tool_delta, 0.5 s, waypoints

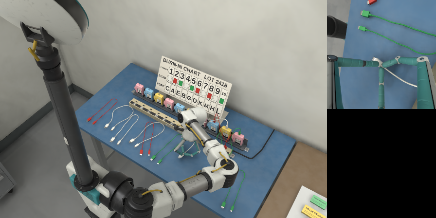R 39 1515 972, -26 94 -21, 72 34 60, 8, tips 0 -14 167, 8 5 167, -7 4 167. Base. Camera 2300, -3 75 66, 100 4 0

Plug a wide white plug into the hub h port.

R499498464500500500493t500510500i500500500m500500500 B500500500
